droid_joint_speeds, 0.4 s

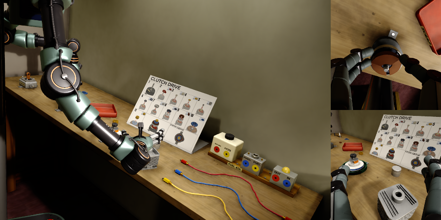R joints -4 32 50 -50 84 135, 406 -322 138, 49 87 -7, 87 -48 14, 126, tips 0 -75 146, 12 74 147, -12 74 147. L joints -32 22 125 19 -91 144, 251 301 109, 0 0 -100, 66 -75 0, 47, tips 0 33 145, 12 -29 146, -12 -34 147. Torso joints 945. Base. Camera -49 -1214 599, 49 81 -33, 87 -46 17

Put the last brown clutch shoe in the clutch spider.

[0.00, 0.00, 0.00, 0.00, 0.00, 0.00, 0.00, 0.000, 0.000, 0.000, 0.000, 0.000, 0.000, 0.000, 0.000, 0.000, 0.00, -0.02, -0.05, -0.01, 0.04, 0.00, 0.74, 0.000, 0.000, 0.000, 0.000, 0.000, 0.000, 0.000, 0.000, 0.000, 0.000, 0.000, 0.000, 0.000]
